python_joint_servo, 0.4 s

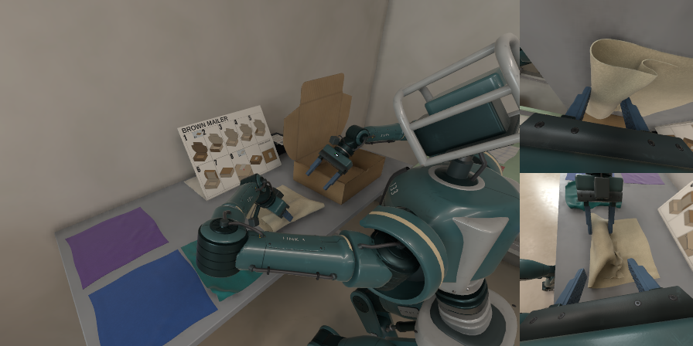R joints 90 53 -82 124 -83 49 -25, 407 -42 117, 20 71 -68, 96 -1 27, 73. L joints 107 53 -115 111 -56 50 -48, 425 116 39, -2 -59 -81, 100 -1 -3, 53. Torso joints 266. Base. Camera -53 629 624, 65 -56 -52, -66 -75 -2
right.servo_j([1.568, 0.927, -1.436, 2.170, -1.450, 0.856, -0.442])
right.gripper.move(0.073)
left.servo_j([1.875, 0.925, -1.998, 1.930, -0.971, 0.875, -0.844])
left.gripper.move(0.053)
torso.move(0.266)
base.move(0.000, 0.000, 0.000)

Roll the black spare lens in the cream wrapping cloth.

right.servo_j([1.575, 0.783, -1.526, 2.196, -1.826, 0.863, -0.204])
right.gripper.move(0.076)
left.servo_j([1.812, 0.817, -1.972, 1.709, -0.742, 1.094, -0.891])
left.gripper.move(0.048)
